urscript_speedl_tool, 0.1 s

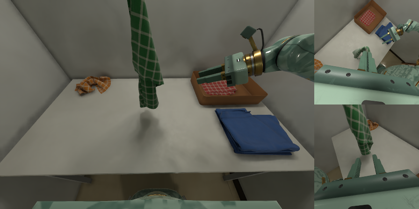R 160 218 322, -78 53 33, 38 0 92, 35. L -72 -42 373, 53 82 23, 48 -7 -87, 2. Base. Head 0 49. Camera 552, 0 75 66, 100 0 0

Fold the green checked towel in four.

speedl(in_tool([0.000, 0.000, 0.000, 0.00, 0.00, 0.00]), a=5) # right
rq_move(173) # right
speedl(in_tool([0.005, 0.005, -0.005, 0.12, -0.02, -0.43]), a=5) # left
rq_move(244) # left
set_base([0.000, 0.000, 0.00])
set_head([0.00, 0.00])
